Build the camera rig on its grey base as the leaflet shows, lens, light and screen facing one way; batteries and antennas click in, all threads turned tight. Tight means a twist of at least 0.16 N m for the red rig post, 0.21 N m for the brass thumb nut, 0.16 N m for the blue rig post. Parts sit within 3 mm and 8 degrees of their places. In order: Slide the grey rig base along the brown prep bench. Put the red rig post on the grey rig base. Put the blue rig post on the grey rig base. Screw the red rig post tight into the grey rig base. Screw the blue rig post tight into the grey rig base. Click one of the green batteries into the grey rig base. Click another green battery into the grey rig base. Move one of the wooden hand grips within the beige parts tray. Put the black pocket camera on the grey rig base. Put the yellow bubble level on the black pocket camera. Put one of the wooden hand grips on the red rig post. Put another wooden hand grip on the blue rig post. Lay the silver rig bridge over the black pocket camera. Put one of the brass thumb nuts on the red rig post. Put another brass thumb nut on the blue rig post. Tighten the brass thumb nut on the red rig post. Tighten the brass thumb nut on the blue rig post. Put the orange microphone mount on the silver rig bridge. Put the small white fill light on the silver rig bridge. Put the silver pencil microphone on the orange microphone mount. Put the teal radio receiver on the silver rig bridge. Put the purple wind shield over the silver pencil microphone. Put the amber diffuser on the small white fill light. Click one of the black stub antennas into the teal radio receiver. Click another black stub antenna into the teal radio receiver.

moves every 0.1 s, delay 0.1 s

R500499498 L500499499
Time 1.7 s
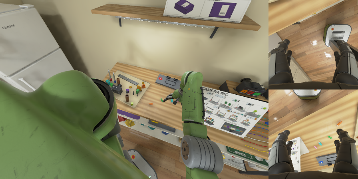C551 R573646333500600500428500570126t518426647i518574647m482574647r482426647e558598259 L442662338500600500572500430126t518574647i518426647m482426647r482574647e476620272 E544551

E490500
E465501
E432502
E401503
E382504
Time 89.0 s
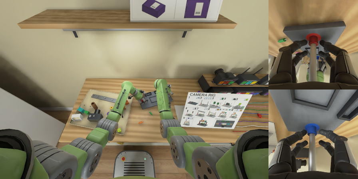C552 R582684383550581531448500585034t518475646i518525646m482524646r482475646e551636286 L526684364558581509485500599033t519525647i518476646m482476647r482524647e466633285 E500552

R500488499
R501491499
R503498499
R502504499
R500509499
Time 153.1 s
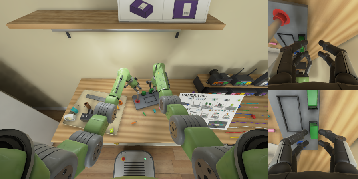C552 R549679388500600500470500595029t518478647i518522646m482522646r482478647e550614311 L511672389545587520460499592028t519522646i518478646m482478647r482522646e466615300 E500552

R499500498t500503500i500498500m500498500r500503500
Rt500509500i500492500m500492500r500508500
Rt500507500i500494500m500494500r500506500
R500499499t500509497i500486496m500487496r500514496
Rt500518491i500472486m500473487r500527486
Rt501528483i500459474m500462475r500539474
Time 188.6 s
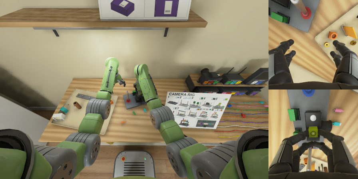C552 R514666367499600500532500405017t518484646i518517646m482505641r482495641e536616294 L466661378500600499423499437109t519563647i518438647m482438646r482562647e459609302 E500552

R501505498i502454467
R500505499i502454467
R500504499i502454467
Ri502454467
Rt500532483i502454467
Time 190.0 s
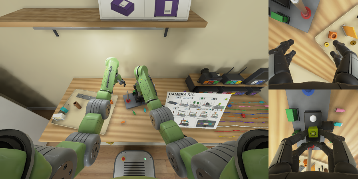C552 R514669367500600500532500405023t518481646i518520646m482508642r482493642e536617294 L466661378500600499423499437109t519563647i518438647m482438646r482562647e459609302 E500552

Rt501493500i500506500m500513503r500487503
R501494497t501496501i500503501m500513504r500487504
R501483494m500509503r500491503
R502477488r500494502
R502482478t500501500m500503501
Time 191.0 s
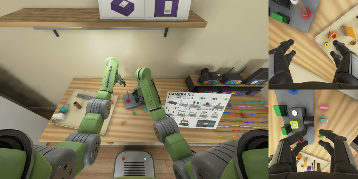C552 R515659348499600501532501405032t519476647i518524647m482524647r482476647e540619278 L465661378500600499423499437109t519563647i518438647m482438646r482562647e459609303 E500552

R502498480
R501498485
R501499492
hold
hold
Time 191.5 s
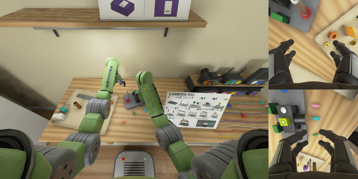C552 R516659343499600500532500405032t519476647i518524647m482524647r482476647e541619273 L466661378500600499423499437109t519563647i518438647m482438646r482562647e459609303 E500552

hold
B499502500
B493508500
B483518500
R497498496 B474528500
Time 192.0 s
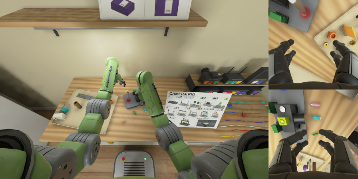C553 R515659342499600499532500405032t519476647i518524647m482524647r482476647e539619270 L465661377499600499423499437109t519563647i518438647m482438646r482562647e456609300 E500552

B467536500
B462541501
B460544501
B461543500
B465539500
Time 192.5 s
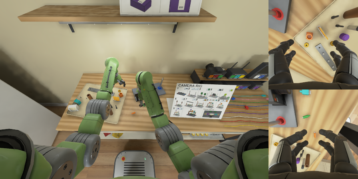C552 R517659343500600500532500405032t519476647i518524647m482524647r482476647e545619276 L466661379500600500423500437109t519563647i518438647m482438646r482562647e462609306 E500552

R503501502500500500500 B470532500
B478524500
B487515500
L503500500500500501500
hold
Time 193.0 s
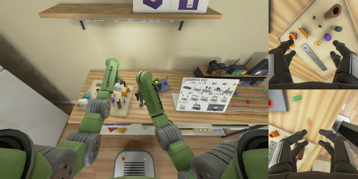C552 R517659344500600500532500405032t519476647i518524647m482524647r482476647e542619275 L467661379500600500423500437109t519563647i518438647m482438646r482562647e460609304 E500552

L503500501
hold
hold
hold
hold
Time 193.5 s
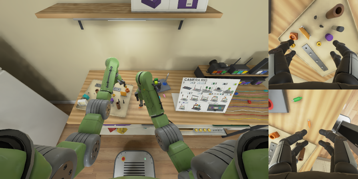C552 R516659343500600500532500405032t519476647i518524647m482524647r482476647e541619273 L466661378499600500423499437109t519563647i518438647m482438646r482562647e459609302 E500552

hold
hold
hold
R478502500500494500500t500496500i500504500m500504500r500496500 L477501501500489500500t500496500i500504500m500504500r500497500
R454504500500488500500 L452502501500477500500t500491500i500510500m500510500r500492500
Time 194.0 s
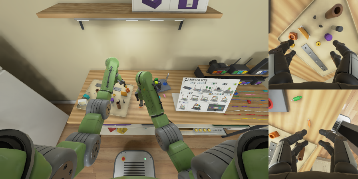C552 R509660343500600500538500407035t519474647i518525647m482525647r482475647e538619274 L458661379499600499431499428105t519561647i518440647m482439646r482561647e456609302 E500552

R445504501500486500500m500504500r500496500 L442503502501473500500t500489500i500512500m500512500r500489500
R444504502500486500500 L442503503501473500500t500491500i500512500m500512500r500489500
R445505502501486500500 L444503503500473500500t500494500i500512500m500512500r500489500
R448505501501486501500 L447502503500474500500t500496500i500512500m500512500r500489500
R451504501500486501500 L449502503501475500500t500495500i500512500m500512500r500489500
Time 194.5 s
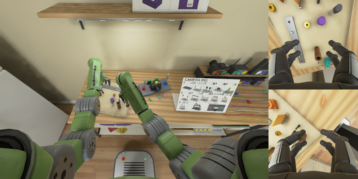C552 R480663344501600499561499420040t519472647i518528647m482528647r482472647e525617282 L428663381501600499475499403075t519549647i518458647m482458646r482544647e444606305 E500552

R455503501500487501500 L453501502501476501500t500493500i500512500m500512500r500489500
R465502500501491501500 L464500501500482501500t500492500i500512500m500512500r500488500
R477501500501494501500 L476500500500488501500t500491500i500505500m500505500r500488500
R489500499 L489499499501494501500t500490500i500505500m500505500r500495500e494501503
Lt500488500i500503500m500503500r500495500
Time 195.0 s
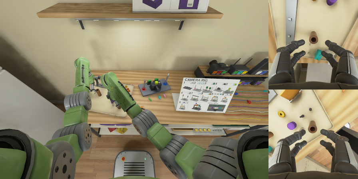C552 R466663345501600499570499429040t519472647i518528647m482528647r482472647e516612286 L413663382500600500500500400050t519536647i518469647m482469647r482530647e435602307 E500552

Lt500496499i500508499m500508499r500493498
L502498499t500486496i500524493m500524493r500476492
Lt500498500i500502500m500501500r500498500
Lt500498500i500494501m500495501r500505501
hold
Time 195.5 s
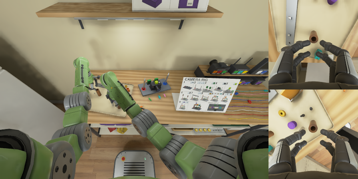C552 R466663345500600500570500429040t519472647i518528647m482528647r482472647e515613286 L413663382500600500500500400035t519527646i518476646m482476646r482524646e435603307 E500552

Li500493501r500507501
Lt500501501
R502499499
hold
hold
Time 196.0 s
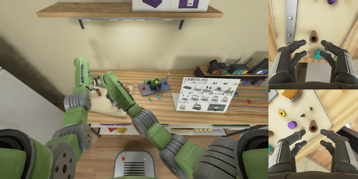C552 R466663345500600500570500429040t519472647i518528647m482528647r482472647e515613286 L413663382500600500499500400041t519529647i518472646m482473646r482528646e435603307 E500552

hold
R501513499500499501500 L501512498
R501525498 L501524498
R502525498 L502525498
R502519499501500500500 L502518498
R502510499 L501509498
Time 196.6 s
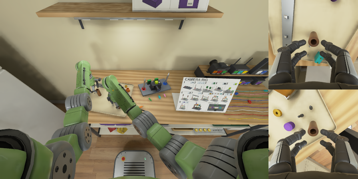C552 R466673345500600500571500429040t519472647i518528647m482528647r482472647e516617286 L413673382500600500499500400041t519529647i518472646m482473646r482528646e435606307 E500552

R501502498 L501502498
hold
hold
hold
hold
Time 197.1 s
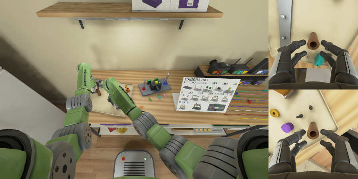C552 R466674345500600500571500429040t519472647i518528647m482528647r482472647e516618285 L413674382500600500499500400040t519529647i518472646m482473646r482528646e435607307 E500552

R501500499t500506500i500494500m500494500r500506500 Lt500493499i500505500m500505500r500495500
Rt500511500i500488500m500489500r500511500 Lt500488499i500511500m500510500r500490500
Rt500512500i500487500m500488500r500512500 L501499498t500487499i500511500m500511500r500489500
Rt500503499i500498499m500498499r500502499 Lt500493500i500511500m500510500r500489500
Rt500506497i500490496m500492497r500508497 Lt500496498i500508497m500505498r500495498
Rt500512494i500480491m500485493r500515493 Lt500490495i500518492m500512494r500488494
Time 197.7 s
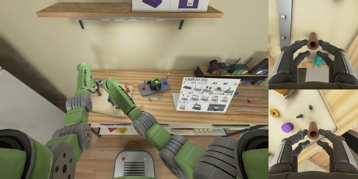C552 R466674345500600500571500429026t519479647i518522647m482518646r482482646e516618286 L413674382500600500499500400026t519520647i518478648m482485646r482516646e435607307 E500552

Rt500517493i500475489m500479491r500521491 L501500499t500484493i500524489m500517491r500483491
R502496499m500485493 L502495499t500484493i500522490m500514493r500486493
R508476500500502500500t500518493i500474489m500490496r500510496 L507475497t500481493i500524490m500511496r500489496
R518457503500505500500 L515456495m500509497r500491497
R535459507500510500500 L531457492500499500500
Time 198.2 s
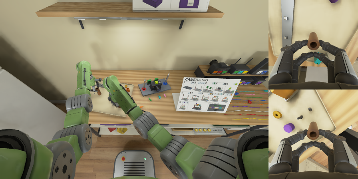C552 R472663346500600500567501426024t519481646i518520646m482506641r482494641e518615285 L418662380500600501500501400024t519520646i518480646m482494641r482506641e437604305 E500552

R551472509500515500500 L546468488
R558480512500517500500 L551475487e523500491
R559482513499518500500e514497502 L549478488e521498492
R558482514499518499500 L538483491
R557482514500518499500 L525489493
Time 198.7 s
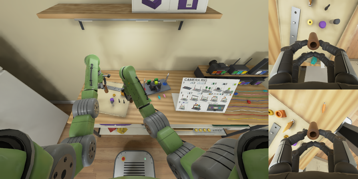C552 R498655353499600500543501410024t519481646i518520646m482506641r482494642e531615286 L439653376499600501500501400024t519520646i518480646m482494642r482506642e447605300 E500552

R557482513500517499500 L513494496
R557481512500517499500
R556482512500517499500
R553484511499516499500
R541486508500513499500
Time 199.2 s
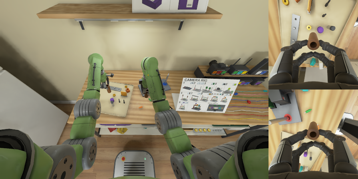C552 R529645360499600500512500401024t519481646i518520646m482506641r482494642e543609288 L442652375500600500500500400024t519520646i518480646m482494642r482506642e449604299 E500552

R527490505500509499500
R514495502
hold
hold
hold
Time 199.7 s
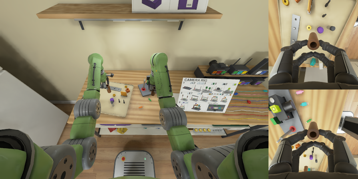C552 R536643362500600500504500400024t519481646i518520646m482506641r482494642e546607289 L442652375500600500500500400024t519520646i518480646m482494642r482506642e449603299 E500552

hold
Re502481494
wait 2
B503500500
B510500500
B521500500
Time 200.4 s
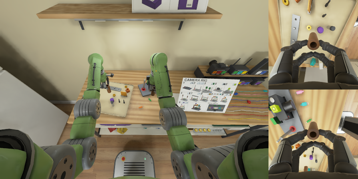C552 R536642362500600500504500400024t519481646i518520646m482506641r482494642e546607291 L442651376500600500500500400024t519520646i518480646m482494642r482506642e449604301 E500552

B531500500
B539500501
R501502504 B542499501
B542499500
B539500500
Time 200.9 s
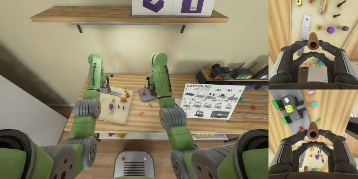C553 R536643361500600499504499400024t519481646i518520646m482506641r482494642e546607288 L442652375500600499500499400024t519520646i518480646m482494642r482506642e449603298 E500552

B533500500
B524500500
B513500500
hold
hold
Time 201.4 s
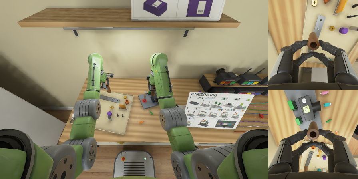C553 R536643360500600499504499400024t519481646i518520646m482506641r482494642e546606287 L442652374500600500500500400024t519520646i518480646m482494642r482506642e449603296 E500552

hold
hold
hold
hold
hold
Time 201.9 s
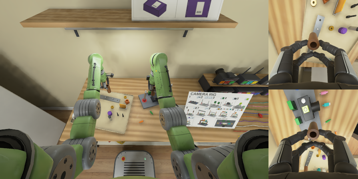C552 R536643362500600500504500400024t519481646i518520646m482506641r482494642e546607290 L442652375500600500500500400024t519520646i518480646m482494642r482506642e449603299 E500552

hold
hold
hold
R520493508e508490508 L525492496500509500500e500501502
R539488518 L550487495500518500500
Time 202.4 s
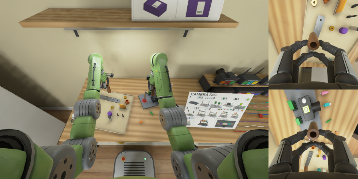C552 R537643362500600500504500400024t519481646i518520646m482506641r482494642e547605291 L444651375500600500499500400024t519520646i518480646m482494642r482506642e450604299 E500552

R548486521501500501500 L561485495500521501500
R549488520 L561485494499521500500
R547486519 L559483493499521499500
R544485519 L557484492500520499500
R541485518 L557484493500521500500
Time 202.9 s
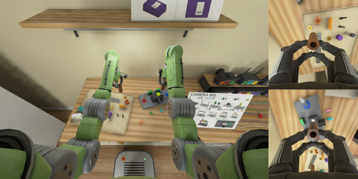C552 R562636374499600500504500400024t519481646i518520646m482506641r482494642e557596301 L475644372500600500460500408024t519520646i518480646m482494642r482506642e464600298 E500552

R537487516502501500500 L557484493499521500500
R529490512 L557484493499521499500
R519493507 L556484494500520499500
R509496503 L555484494500520499500
L551485493500519499500e529488509
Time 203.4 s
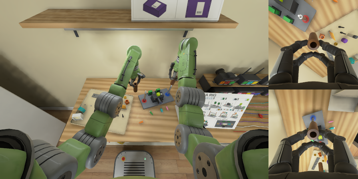C552 R578631381499600501503501400024t519481646i518520646m482506641r482494642e564591307 L507635369499600499428499431024t519520646i518480646m482494642r482506642e479591301 E500552

L538488494500514499500
L525492496500509499500
L512495497500505499500
R498499498
hold
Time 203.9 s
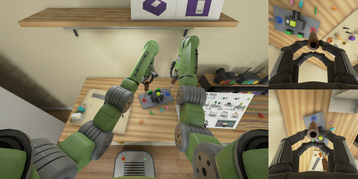C552 R578630381499600501503501400024t519481646i518520646m482506641r482494642e564590307 L523630367499600499415499447024t519520646i518480646m482494642r482506642e487586302 E500552

hold
hold
hold
L498499499
R498499498 L497499499
hold
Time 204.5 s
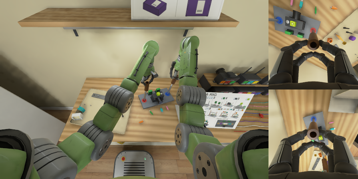C552 R578630381499600501503501400024t519481646i518520646m482506641r482494642e564590307 L523630367500600499415499447024t519520646i518480646m482494642r482506642e486587302 E500552

L498499498
R498498498
hold
R499500498 L499500498
R499502499 L498502499501500501500
R499504500499499500500 L498504499
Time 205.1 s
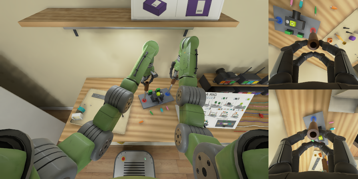C552 R578631381499600501503501400024t519481646i518520646m482506641r482494642e564591307 L523630368499600499415499447024t519520646i518480646m482494642r482506642e486587302 E500552

R499504499 L499505498
R499504498 L499505498
R499504498 L498505498
R499504498 L498505498
R499504498 L499505498
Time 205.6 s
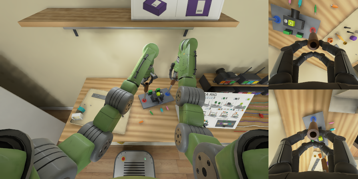C552 R578634381499600500504500400024t519481646i518520646m482506641r482494642e564592308 L523634367499600499415498447024t519520646i518480646m482494642r482506642e486589302 E500552

R499505498 L499504499
R499505499 L499505499
R499504499 L498505499
R499503498 L498505498
R498504498 L499504498
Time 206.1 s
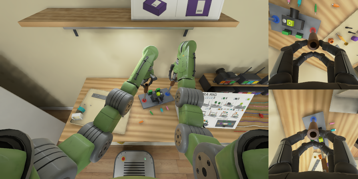C552 R578637381499600500504500400024t519481646i518520646m482506641r482494642e564594307 L523637368499600499415499447024t519520646i518480646m482494642r482506642e486592302 E500552

R498504498 L499505498
R499505498 L499505498
R499505498 L498505498
R499504498i500475490 L499504499
R499502499 L499503499
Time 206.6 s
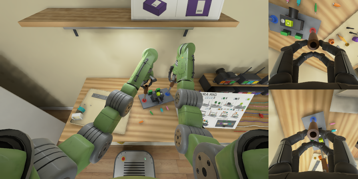C552 R578640381499600500504500400024t519481646i518520646m482506641r482494642e564597307 L523640368499600499415499447024t519520646i518480646m482494642r482506642e486594302 E500552

Re500488498
R499499498e500487498 Le500501502
hold
hold
R499501498 L498502498
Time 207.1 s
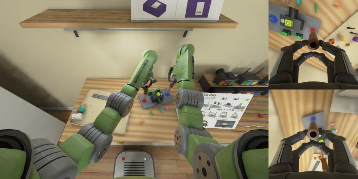C552 R578642381499600501504501400024t519481646i518520646m482506641r482494642e564595306 L523642368499600499415499447024t519520646i518480646m482494642r482506642e486595302 E500552

R499512499 L499512499
R499525499 L499525499
R499531499 L499531498
R499531499 L499531498
R499530498 L498530498
